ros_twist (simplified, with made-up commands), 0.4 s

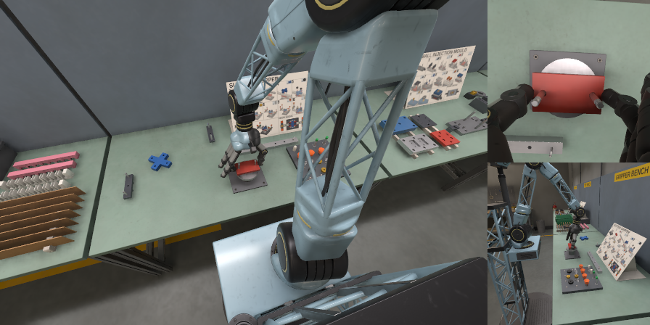R 449 35 107, -24 2 -97, 3 100 1, 93, tips 0 -60 175, 30 106 172, 0 56 178, -30 106 172. Base. Head -17 54. Camera 10 182 756, 56 -17 -81, -29 -96 0

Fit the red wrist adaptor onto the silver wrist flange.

twist: {linear: {x: 0.000, y: 0.000, z: -0.026}, angular: {x: 0.00, y: 0.00, z: 0.00}}
gripper: {position: 0.078}
thumb: {thumb_x: 0.000, thumb_y: 0.000, thumb_z: 0.000}
index: {index_x: 0.000, index_y: 0.000, index_z: 0.000}
middle: {middle_x: 0.000, middle_y: 0.000, middle_z: 0.000}
ring: {ring_x: 0.000, ring_y: 0.000, ring_z: 0.000}
cmd_vel: {linear: {x: 0.000, y: 0.000}, angular: {z: 0.000}}
head: {pan: 0.00, tilt: 0.00}
